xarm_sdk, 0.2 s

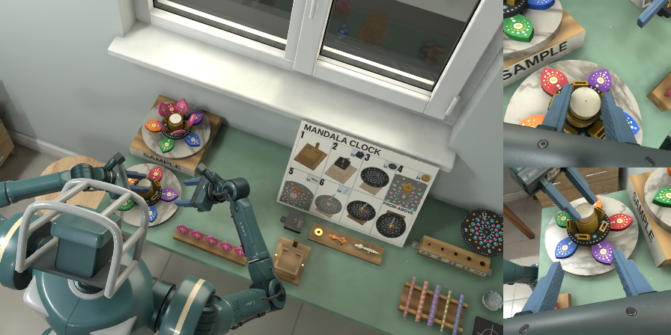R 451 -13 126, -2 77 -64, 100 3 0, 62. L 451 121 90, 51 -59 -62, -76 -65 0, 37. Base. Camera -296 -405 1759, 48 13 -87, 36 -93 7
right.set_servo_cartesian([451.0, -13.5, 126.0, 179.6, -50.3, 92.2])
right.set_gripper_position(480)
left.set_servo_cartesian([451.4, 120.9, 89.7, 179.8, -51.6, -49.0])
left.set_gripper_position(284)
base.move(0.0, 0.0, 0.0)

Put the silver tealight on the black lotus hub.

right.set_servo_cartesian([451.0, -13.4, 125.9, 179.6, -50.3, 92.2])
left.set_servo_cartesian([451.4, 120.9, 85.7, 179.8, -51.6, -49.0])
left.set_gripper_position(247)
base.move(0.1, -0.1, 0.0)
